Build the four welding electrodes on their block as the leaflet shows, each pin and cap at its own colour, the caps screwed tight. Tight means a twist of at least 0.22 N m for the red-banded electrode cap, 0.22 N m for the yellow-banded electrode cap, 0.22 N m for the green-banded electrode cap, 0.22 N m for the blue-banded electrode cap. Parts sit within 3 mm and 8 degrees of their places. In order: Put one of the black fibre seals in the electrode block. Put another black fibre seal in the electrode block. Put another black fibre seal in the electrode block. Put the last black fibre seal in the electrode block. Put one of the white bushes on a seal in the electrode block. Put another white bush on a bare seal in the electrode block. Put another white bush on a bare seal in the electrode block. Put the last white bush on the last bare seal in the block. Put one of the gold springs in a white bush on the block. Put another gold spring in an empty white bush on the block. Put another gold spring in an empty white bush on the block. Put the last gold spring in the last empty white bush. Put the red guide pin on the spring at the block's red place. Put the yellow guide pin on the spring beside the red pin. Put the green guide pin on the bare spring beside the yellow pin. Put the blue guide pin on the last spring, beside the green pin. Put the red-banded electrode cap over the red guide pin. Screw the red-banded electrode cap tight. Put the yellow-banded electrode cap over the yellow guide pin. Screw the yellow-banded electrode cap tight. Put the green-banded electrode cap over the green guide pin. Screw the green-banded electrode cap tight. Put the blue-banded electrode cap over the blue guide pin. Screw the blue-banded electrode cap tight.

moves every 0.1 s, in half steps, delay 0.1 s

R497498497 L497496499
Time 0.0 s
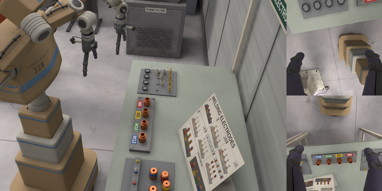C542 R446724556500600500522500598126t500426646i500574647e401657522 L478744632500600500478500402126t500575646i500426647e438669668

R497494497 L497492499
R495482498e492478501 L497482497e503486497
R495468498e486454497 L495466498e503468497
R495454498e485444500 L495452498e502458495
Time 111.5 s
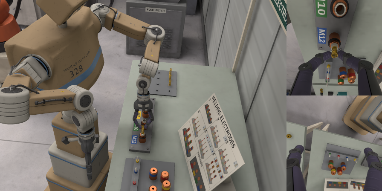C542 R461743430500600500488500599126t500426646i500574647e415652408 L511784513501596472600501506010t500514646i500488647e521698582

L500500489527500502500
L499502492525500502500
L499502494520500502500
L498504496513500501500
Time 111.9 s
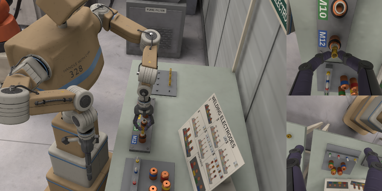C542 R461743429500600500488500599126t500426646i500574647e415652408 L512785510499600492600502506010t500514646i500488647e515695566

L498506501506500499500
L499506503
L499508503
L499508503
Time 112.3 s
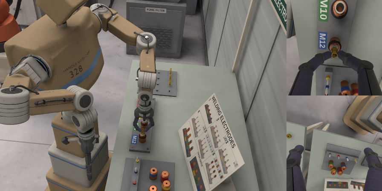C542 R461743429500600500488500599126t500426646i500574647e415652408 L512786510498600498600502506010t500514646i500488647e511695560

L497508503
L497508503
L499508503
L500506504
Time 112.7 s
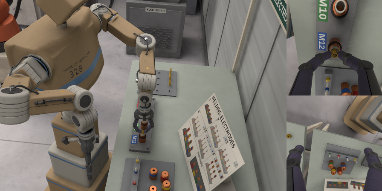C542 R461743429500600500488500599126t500426646i500574647e415652408 L512789510498600498600502506010t500514646i500488647e510697560

hold
hold
hold
hold
hold
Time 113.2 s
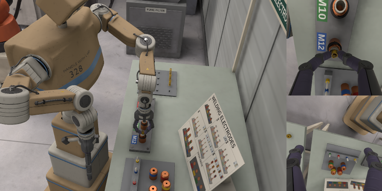C542 R461743429500600500488500599126t500426646i500574647e415652408 L512790510498600498600502506010t500514646i500488647e510697560

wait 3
Lt500497499i500504499
Lt500499500i500501500
Lt500501500i500499500
Lt500504500i500497500
Lt500506500i500494500
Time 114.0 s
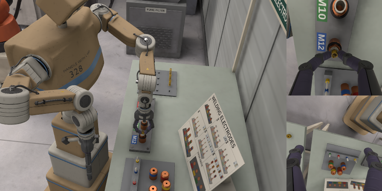C542 R461743429500600500488500599126t500426646i500574647e415652408 L512790510498600498600502506011t500515646i500487647e510697560

Li500493500
Lt500502500i500496500
hold
L497492503t500501500i500498500
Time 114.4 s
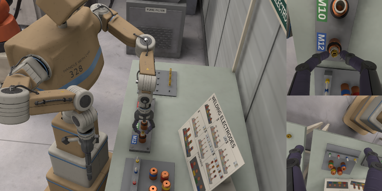C542 R461743429500600500488500599126t500426646i500574647e415652408 L512790510499600498600502506023t500520646i500481647e510697560

L497474503
L502458510
L513452540e531466532
L523458573
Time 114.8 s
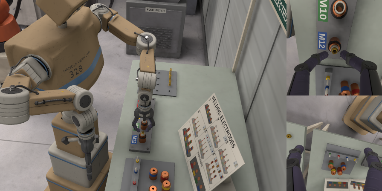C542 R461743429500600500488500599126t500426646i500574647e415652408 L512785510499600498600501506025t500521646i500479647e512695561

L529478592
L534496601
L535504602503500501500
L533506603
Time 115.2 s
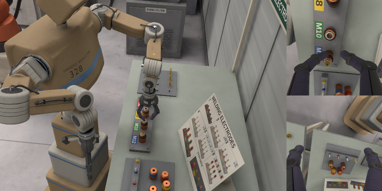C542 R461743430500600500488500599126t500426646i500574647e415652408 L518780528499600497600501506026t500521646i500479647e521691579

L533506601
L534506601502500499500
L535506602
L533506603
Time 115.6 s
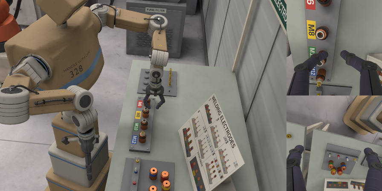C542 R461743429500600500488500599126t500426646i500574647e415653408 L525782547499600498600501506026t500521646i500479647e525691599

L532506600e493488581
L535506602
L534506599
L534506601502500499500
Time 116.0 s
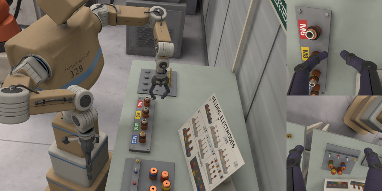C542 R461743430500600500488500599126t500426646i500574647e415653408 L534784571499600499600501506026t500521646i500479647e524689618

L534506599
L534506599
L534506601
L534504599
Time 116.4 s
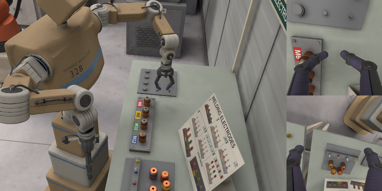C542 R461743430500600500488500599126t500426646i500574647e415653408 L542786593499600499600501506026t500521646i500479647e518689633

L533504601
L532506595501500497500
L527506582
L521506563
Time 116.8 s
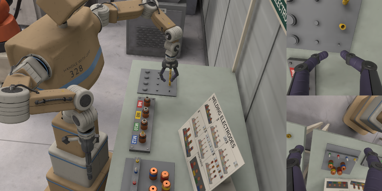C542 R461743430500600500488500599126t500426646i500574647e415653408 L548787612499600499600501506026t500521646i500479647e513688643

L514506544e503496497
L507506527e506496493
L504504514e505506496
L501502506e503508497
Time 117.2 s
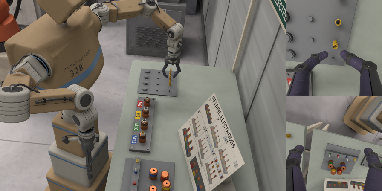C542 R461743430500600500488500599126t500426646i500574647e416652408 L553790625500600499600500506026t500521646i500479647e512688644

L499498503
hold
hold
hold
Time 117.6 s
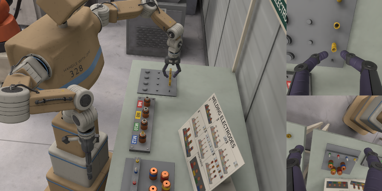C542 R461743430500600500488500599126t500426646i500574647e415653408 L554790626500600500600500506026t500521646i500479647e512689644

hold
hold
L494496496
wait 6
L499508498502500499500
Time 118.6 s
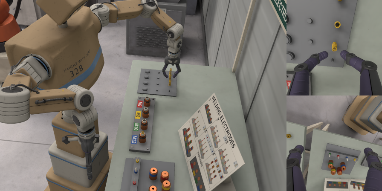C542 R461743430500600500488500599126t500426646i500574647e415653408 L553790625500600500600500506026t500521646i500479647e512689644

L499520498
L497526499
L497526499
L498520501500500500500
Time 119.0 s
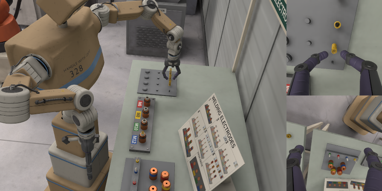C542 R461743430500600500488500599126t500426646i500574647e415653408 L553794625500600500600500506026t500521646i500479647e513691642

L497514499t500494500i500506500
L497506499
L497502499t500494500i500506500
Lt500494500i500506500
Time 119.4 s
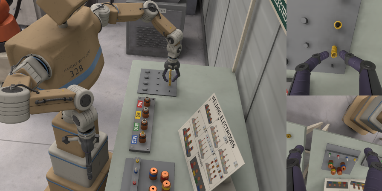C542 R461743430500600500488500599126t500426646i500574647e415653408 L554798625500600500600500506018t500517647i500483647e514693640

Lt500496498i500505498
Lt500495498i500506498
Lt500495498i500507497
Li500506498
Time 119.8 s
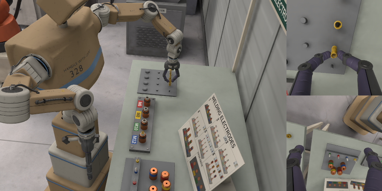C542 R461743430500600500488500599126t500426646i500574647e415653408 L553799625500600500600500506011t500513646i500486647e514694640

Lt500496499
hold
hold
L497488499
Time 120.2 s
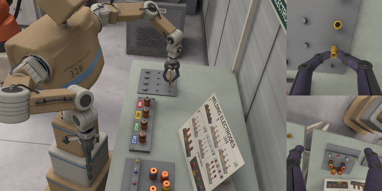C542 R461743430500600500488500599126t500426646i500574647e415653408 L554799625500600500600500506010t500513646i500486647e514693640

L496476500
L496464500
L494454496
L486444473496500500500
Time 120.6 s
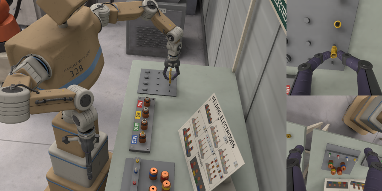C542 R461743430500600500488500599126t500426646i500574647e415653408 L553793625500600500600500506010t500513646i500486647e513691642

L474442444491500499500
L462458423489500500500
L456478412487500501500
L454488409487500501500
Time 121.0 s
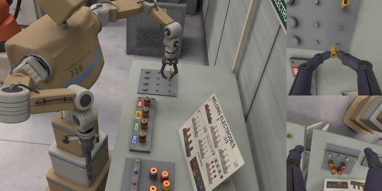C542 R461743430500600500488500599126t500426646i500574647e415653408 L548784612501600494600499506010t500513646i500486647e511687646

L455490406487500501500e514498481
L454490402487500501500
L455488406487500499500
L453490407487500499500
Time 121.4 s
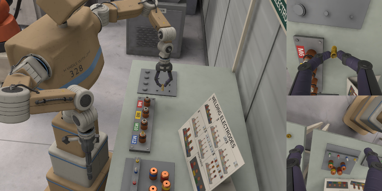C542 R461743430500600500488500599126t500426646i500574647e415652408 L538782591501599485600500506010t500513646i500486647e513687643

L454490409487500501500
L453490405487500501500
L455488404487500499500
L455490406487500499500e523510447
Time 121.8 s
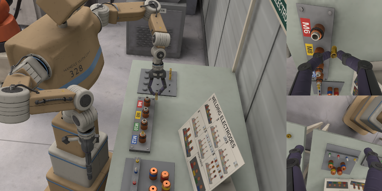C542 R461743430500600500488500599126t500426646i500574647e415652408 L529780570502597476600500507010t500513646i500486647e517689636

L456490408488502498500e523508442
L455490410488502498500e520514439
L455490410487500501500e516516436
L463494424489500500500e512514442
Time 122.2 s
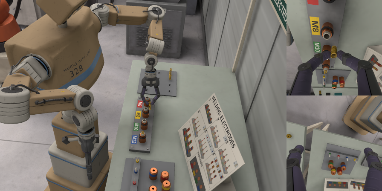C542 R461743430500600500488500599126t500426646i500574647e415652408 L521779552503595469600499506010t500513646i500486647e522692623

L469498439491500499500
L478506459
L485508476
L491508489
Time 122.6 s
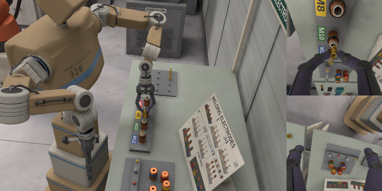C542 R461743430500600500488500599126t500426646i500574647e415653408 L514780537502593464600500506010t500513646i500486647e524695613

L497506497497500499500
hold
hold
L499498503
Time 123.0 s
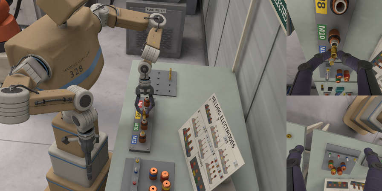C542 R461743430500600500488500599126t500426646i500574647e415653408 L513781536503593463600500506010t500513646i500486647e524696611

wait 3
L500498504
hold
L498498505
L497498503
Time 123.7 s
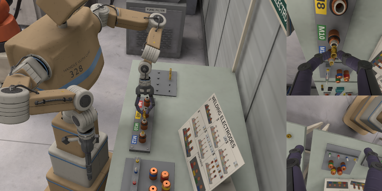C542 R461743430500600500488500599126t500426646i500574647e415653408 L513781536503593463600500506010t500513646i500486647e524697612

hold
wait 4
L498500501
L500504500
L500506500
